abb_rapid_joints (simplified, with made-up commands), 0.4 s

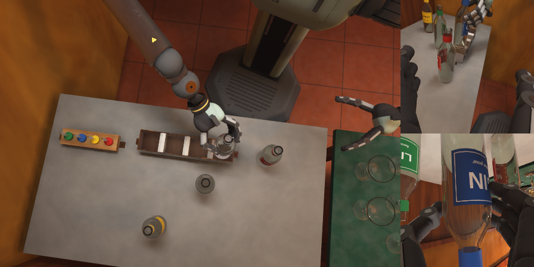R joints 101 49 -113 120 -25 -3 2, 535 -18 214, 31 69 -65, -91 41 0, 56, tips 0 -38 144, 23 33 146, 0 36 146, -23 30 146. L joints -41 39 55 132 -68 37 139, 343 287 255, 47 -85 -22, -86 -50 9, 126, tips 0 76 145, 23 -74 147, 0 -74 147, -23 -74 147. Torso joints 722. Base. Camera 718 -20 1169, -18 -8 -98, -41 91 0
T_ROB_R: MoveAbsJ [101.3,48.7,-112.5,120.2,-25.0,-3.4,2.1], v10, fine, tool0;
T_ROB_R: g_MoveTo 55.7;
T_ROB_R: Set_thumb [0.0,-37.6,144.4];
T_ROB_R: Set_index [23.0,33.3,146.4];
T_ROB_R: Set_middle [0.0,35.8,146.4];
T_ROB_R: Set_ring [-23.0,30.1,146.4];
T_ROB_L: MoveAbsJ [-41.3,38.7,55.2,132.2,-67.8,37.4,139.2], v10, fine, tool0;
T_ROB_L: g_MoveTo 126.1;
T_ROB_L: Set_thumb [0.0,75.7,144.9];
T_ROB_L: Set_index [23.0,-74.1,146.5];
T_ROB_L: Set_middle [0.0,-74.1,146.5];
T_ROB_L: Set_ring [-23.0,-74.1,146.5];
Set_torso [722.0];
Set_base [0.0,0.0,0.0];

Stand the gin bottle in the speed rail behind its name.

T_ROB_R: MoveAbsJ [100.3,48.4,-112.7,120.0,-24.4,-4.2,1.4], v10, fine, tool0;
T_ROB_R: g_MoveTo 41.2;
T_ROB_R: Set_thumb [0.0,-5.2,134.5];
T_ROB_R: Set_index [23.0,16.5,142.7];
T_ROB_R: Set_middle [0.0,18.2,142.6];
T_ROB_R: Set_ring [-23.0,12.6,141.7];
Set_base [0.0,-0.1,0.0];
